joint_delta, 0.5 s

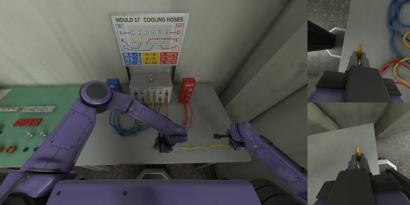R joints 130 119 31 137 -2 123 -108, 300 -455 931, 2 -39 -92, -100 -4 0, 15. L joints 98 -5 65 105 68 102 -13, 284 -19 930, -2 39 -92, 100 4 0, 15. Torso joints 830. Base. Head 0 52. Camera 125 -2 1539, 62 0 -79, 0 -100 0

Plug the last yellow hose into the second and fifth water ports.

R503497498499501501502485 L500500500501500500501485 B501500625 E501499
